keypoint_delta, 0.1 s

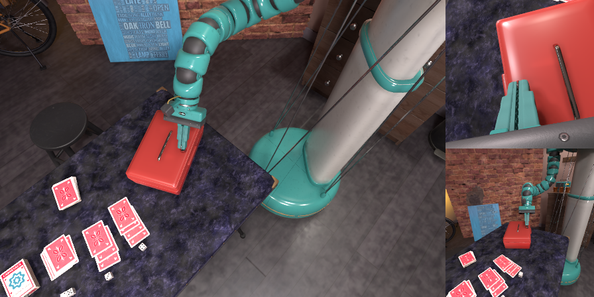R -138 722 395, -17 82 -55, -96 0 29, 1. Camera 835, -2 89 46, 100 2 0

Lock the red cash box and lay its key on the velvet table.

R499491500497501502506501499
